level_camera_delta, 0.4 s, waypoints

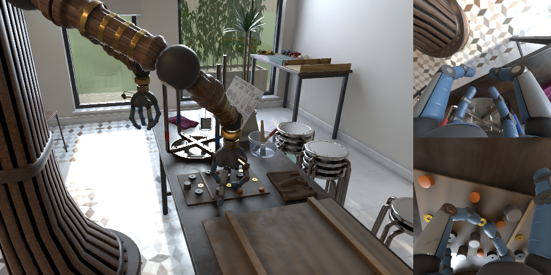R 95 674 1049, 0 100 1, -95 0 30, 14, tips 0 -17 162, 136 0 165, 1 17 162, -137 0 165. L -306 576 1464, 0 100 0, -51 0 86, 52, tips 0 36 179, 36 0 179, 0 -35 179, -36 0 179. Base. Camera 685, 0 40 92, 100 -1 0

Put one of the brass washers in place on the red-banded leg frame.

R500478500500500500486t500503498i488500508m500496498r513500508 L500500500500500500501t500500500i500500500m500500500r500500500 B500500500
